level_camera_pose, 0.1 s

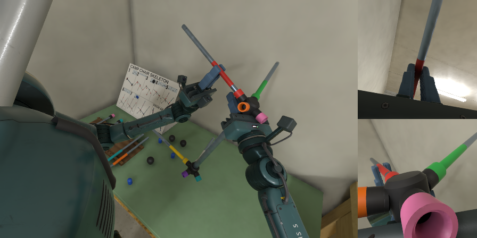R 174 227 401, -15 -31 94, 94 24 23, 18. L 116 163 425, 39 -88 -28, -71 -9 -70, 11. Base. Camera 677, 5 61 79, 100 -8 0
R543557350485469594594524523018 L529541356539412472429491430011 B500500500

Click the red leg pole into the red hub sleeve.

R543557350485469594594524523000 L531542354538412472428491431000
